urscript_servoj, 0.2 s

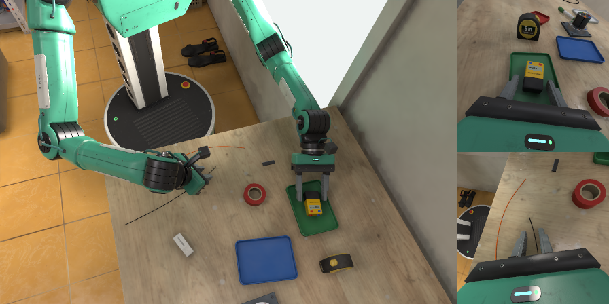R joints 44 27 -31 89 -103 96 -56, 629 -144 25, -5 59 -81, 100 8 0, 25. L joints 48 10 -31 68 -141 49 -11, 855 72 20, 70 -46 -54, -55 -83 -1, 60. Torso joints 546. Camera 942 -352 854, -35 33 -88, 58 81 7
servoj([0.7614, 0.4768, -0.5443, 1.5607, -1.7959, 1.6754, -0.9763]) # right
rq_move(197) # right
servoj([0.8295, 0.1791, -0.5460, 1.1830, -2.4534, 0.8607, -0.1901]) # left
rq_move(116) # left
set_torso([0.546])

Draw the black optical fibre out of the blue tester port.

servoj([0.7626, 0.4781, -0.5383, 1.5610, -1.7864, 1.6776, -0.9758]) # right
servoj([0.8304, 0.1809, -0.5462, 1.1920, -2.4561, 0.8681, -0.1836]) # left
